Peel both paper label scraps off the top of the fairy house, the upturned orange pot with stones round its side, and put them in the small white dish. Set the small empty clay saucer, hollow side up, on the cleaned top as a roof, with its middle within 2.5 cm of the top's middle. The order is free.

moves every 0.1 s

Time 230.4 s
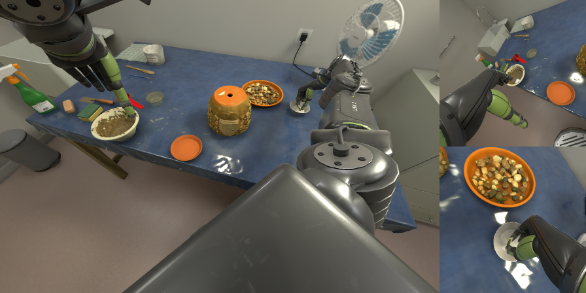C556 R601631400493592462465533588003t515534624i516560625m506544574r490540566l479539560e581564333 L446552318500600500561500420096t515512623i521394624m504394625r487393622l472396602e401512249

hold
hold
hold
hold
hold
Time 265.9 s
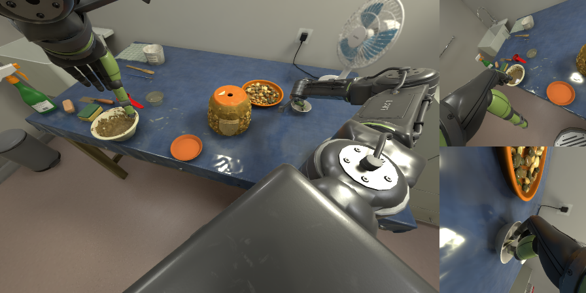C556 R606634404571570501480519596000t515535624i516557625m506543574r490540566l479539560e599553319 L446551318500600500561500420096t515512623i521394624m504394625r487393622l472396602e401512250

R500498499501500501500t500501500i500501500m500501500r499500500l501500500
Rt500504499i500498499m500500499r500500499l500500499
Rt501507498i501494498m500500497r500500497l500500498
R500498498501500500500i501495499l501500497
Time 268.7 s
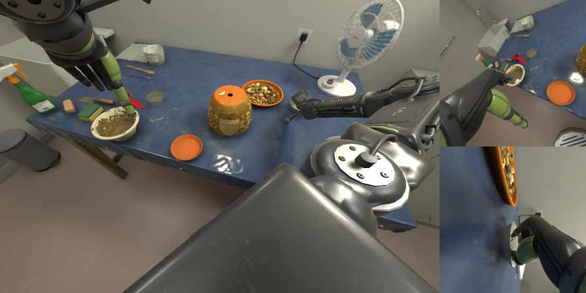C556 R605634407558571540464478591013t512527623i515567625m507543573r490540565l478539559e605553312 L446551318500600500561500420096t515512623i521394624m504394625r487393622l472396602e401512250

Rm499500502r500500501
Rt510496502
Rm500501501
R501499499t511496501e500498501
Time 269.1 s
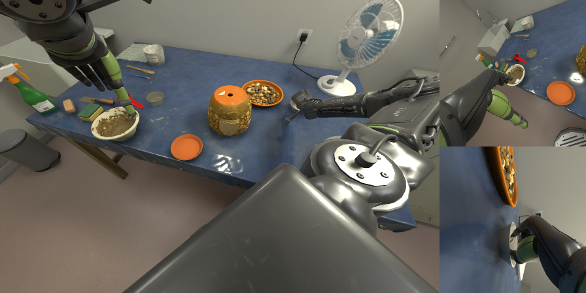C556 R605634407557571541463478590013t513527624i515567625m506543574r490540566l478539560e605553312 L446552318500600500561500420096t515512623i521394624m504394625r487393622l472396602e401512251

R501493499e503497498
R500491498496502500500t510497501e503497497
R499491498492504500500t506498501e502498498
R498489498488505500500t502499500e500497501
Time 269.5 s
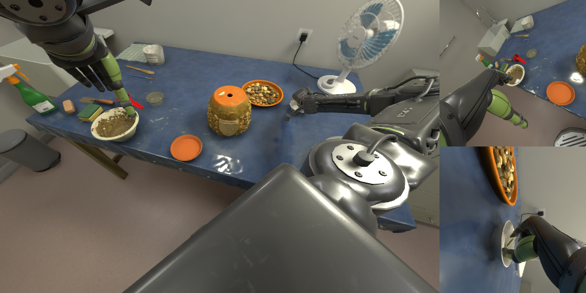C556 R605632406559574532467486593017t523523625i515566625m506544574r490540566l478539560e606552310 L446552318500600500561500420096t515512623i521394624m504394625r487393622l472396602e401512250

R498488497486505500500t495502499
R498489497485505500500t493504499
R499490497484505499500t493503499
R499490497484506499500t496502500
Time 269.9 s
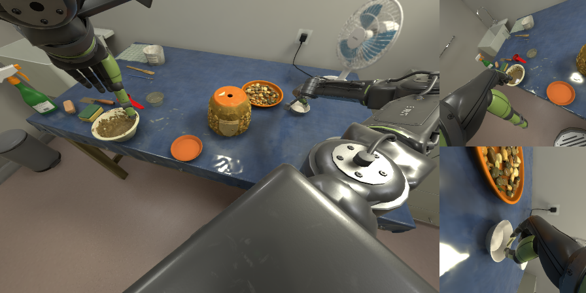C556 R605628404561579510474508596013t516527624i515566625m506544574r490540566l478539560e605552312 L446553318500600500561500420096t515512623i521394624m504394625r487393622l472396602e401512250

R499490496484506500500
R499491497486505500500
R499493497490503500500
R499496498495502500500
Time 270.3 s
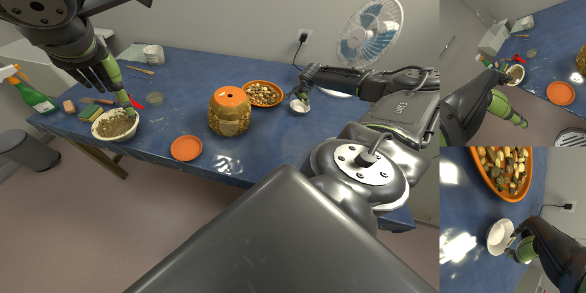C556 R604625403560579492480525595013t515527625i515566625m506544574r490540566l478539560e602552316 L446552318500600500561500420096t515512623i521394624m504394625r487393622l472396602e401512250

R500497498498501500500
hold
hold
R496503496502501506500t500504500i500498501
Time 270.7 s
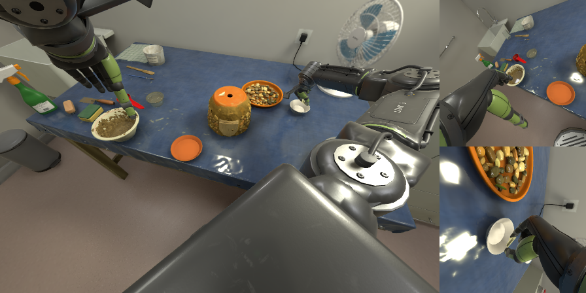C556 R604625403560580491480525595013t515527625i515566625m506544574r490540566l478539560e601552317 L446552318500600500561500420096t515512623i521394624m504394625r487393622l472396602e401512250

R494508494504503512500t500505500i500497501
R497510496504503515500t500505500i500496500
R500510500504502515500t500501499
R501508502504502514500t500508498i501491498m500500499r500500499l501500499
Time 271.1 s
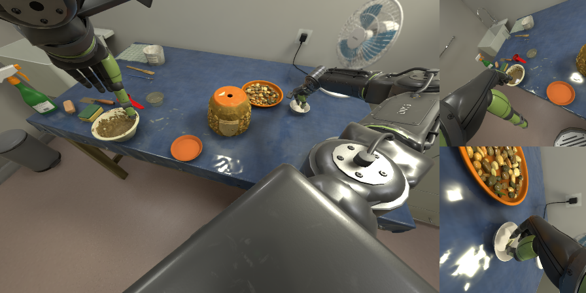C556 R602631403541591494479516597006t515532624i516562625m506544575r490540566l478539560e603552314 L446552318500600500561500420096t515512623i521394624m504394625r487393622l472396602e400512250

R502507501504502512500t500502500i500496500m499500500r500500501l501500500
R502506499504501509500t501508498i501492498m500500499r500500499l500500499
R501504498503501505500t500498501i500501501m500500501r500500501l500500501
Rt500504499i501495499m500500499r500500499l500500499
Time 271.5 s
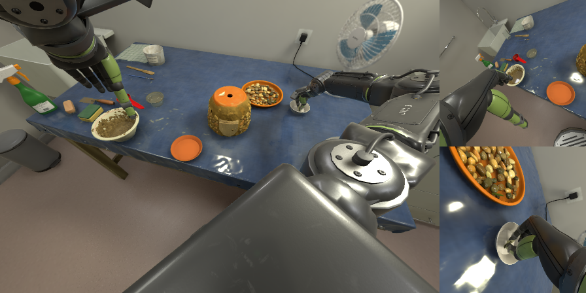C556 R602634403530595498480509598000t515537624i516557625m506544574r490540566l479539559e604551313 L446552318500600500561500420096t515512623i521394624m504394625r487393622l472396602e400512250

Rt501509497i502490496m500500497r500500497l501500497
Ri502490496
Rt500505499i500497499m500500497r500500497
Rt500501500i499500500m500500497r500500497l500500498
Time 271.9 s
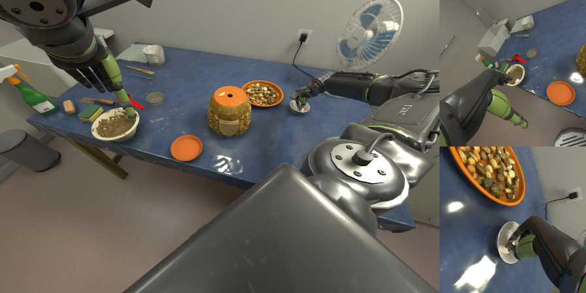C556 R602634403530595498480509598000t515540623i517553624m506544570r490540562l479539556e604552313 L446552318500600500561500420096t515512623i521394624m504394625r487393622l472396602e401512250

Rt501500500i499501500m500500497l500500498
R499499499t501499500i500501500m500500497r500501498l500501498
R499500499t501498501i500502501m500500499
Rt500498501m500500501r500501501l500501501
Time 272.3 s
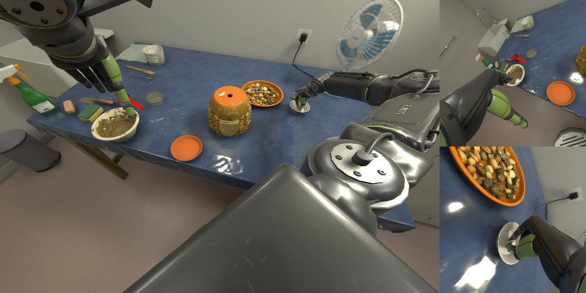C556 R602634403530595498480509598000t515538624i517555625m506544568r490541560l479540554e604552313 L446552318500600500561500420096t515512623i521394624m504394625r487393622l472396602e400512250

Rt500498501m500500502r500500502l500500502
Ri500502500m500500502r500500503
Ri499502500m500500502l500499502
R500498498502500501500t500499500
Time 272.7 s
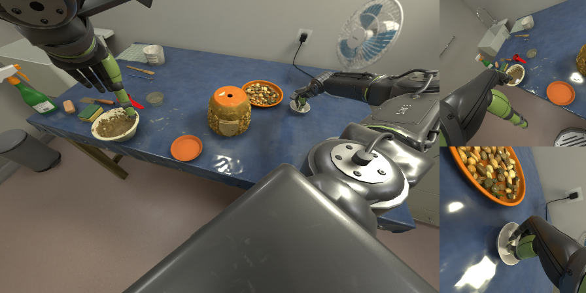C556 R602634403530595498480509598000t515536624i516557625m506544570r490541563l478539557e604552313 L446552318500600500561500420096t515512623i521394624m504394625r487393622l472396602e400512250

R500498498504500502500t500498500i499502501m500500502r500500502l500500502
R500499498504500502500t500497500i500503500m500500503
R499499499503500502500t500497500i500503500m500500503r500500502l500500502
hold
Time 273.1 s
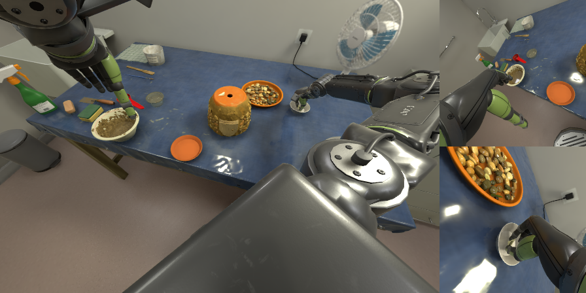C556 R602634403527596503480503598004t515533624i516560625m506544574r490541565l478539559e605551312 L446552318500600500561500420096t515512623i521394624m504394625r487393622l472396602e400512250

Rr500499501l501500501
hold
hold
hold
R500497498
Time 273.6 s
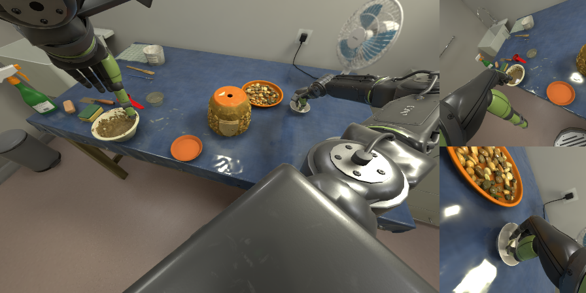C556 R602634403527596503480503598005t515533624i516561625m506544574r490540566l479539559e605551312 L446552318500600500561500420096t515512623i521394624m504394625r487393622l472396602e400512250

hold
hold
hold
R499493498
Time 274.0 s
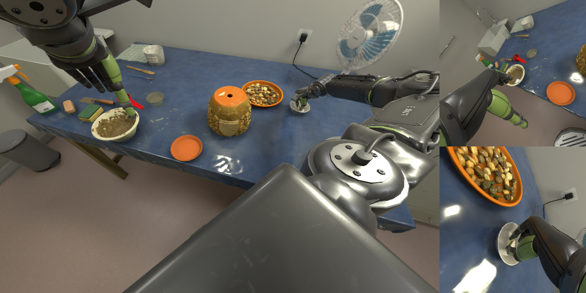C556 R602634403527596502480503598005t515533624i516561625m506544574r490540566l479539559e605551312 L446552318500600500561500420096t515512623i521394624m504394625r487393622l472396602e400512250

R499487498
R500486501499503503500
R500487503497507507500
R501487507496510510500
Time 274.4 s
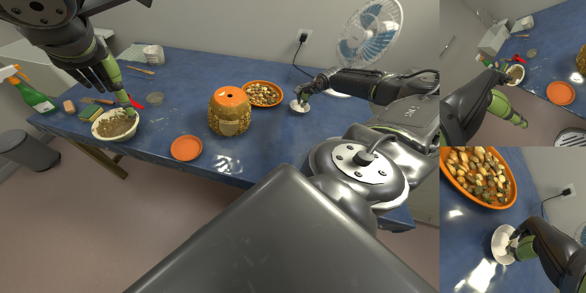C556 R602629404521598498486505599005t515533624i516561625m506544574r490540566l479539559e605551311 L446552318500600500561500420096t515512623i521394624m504394625r487393622l472396602e400512250

R502487509496512511500
R503490512496512511500
R503494514496512511500
R503498515496512511500
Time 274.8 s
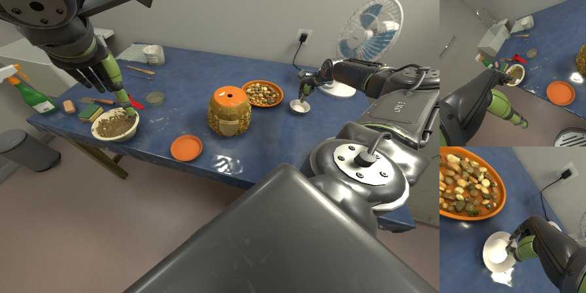C556 R603626410503599489503510599005t515533624i516561625m506544574r490540566l479539559e601552317 L446552318500600500561500420096t515512623i521394624m504394625r487393622l472396602e400512250

R503501514497512511500
R502501511497510509500
R501501507498507506500
R500503503
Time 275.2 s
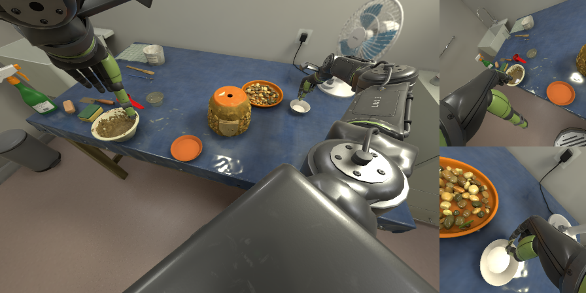C556 R603627415489598486514516598005t515533624i516561625m506544574r490540566l479539559e593554325 L446552318500600500561500420096t515512623i521394624m504394625r487393622l472396602e400512249

R500505499
R499503498
hold
hold
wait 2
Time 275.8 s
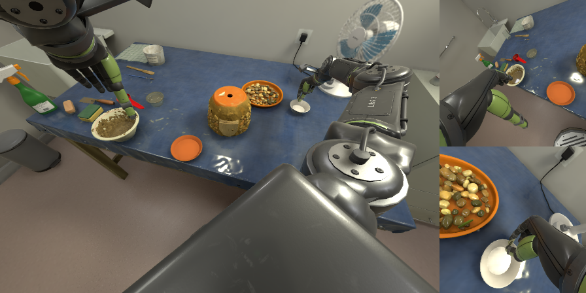C556 R603629415490598486514515598005t515533624i516561625m506544574r490540566l479539559e592555326 L446552318500600500561500420096t515512623i521394624m504394625r487393622l472396602e400512250

hold
R499497498
hold
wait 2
R500500499
